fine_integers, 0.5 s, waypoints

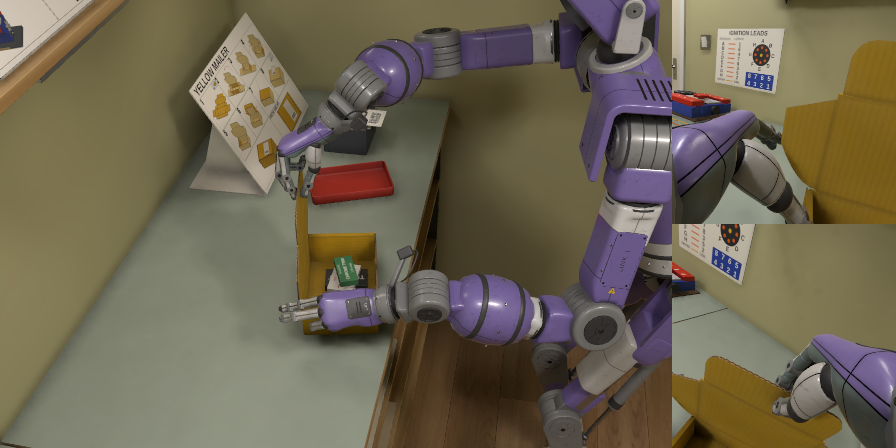R 618 106 1069, 6 18 -98, 100 6 7, 0, tips 15 38 125, 24 53 126, 6 53 125, -10 40 66. L 584 257 919, 61 -48 -63, -77 -55 -32, 96, tips 18 11 123, 24 -104 125, 6 -106 126, -10 -40 66. Base. Camera 419 1296 1921, 9 -79 -61, -100 -8 -4
61792,10566,106904,-20791,-22292,-2600,0,1493,3820,12498,2426,5306,12573,638,5316,12548,-979,4037,6612,58384,25677,91887,23481,-14266,12923,9600,1833,1150,12291,2355,-10400,12489,623,-10602,12569,-973,-3992,6637,0,0,0

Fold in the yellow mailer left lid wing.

61797,10535,106797,-20935,-22548,-3185,57,2004,7252,10621,1920,3605,11695,521,3689,11560,-978,4042,6040,58368,25697,91225,23553,-14474,12943,9600,1115,1516,12082,2368,-10571,12429,621,-10616,12568,-975,-3992,6629,-2,1,1
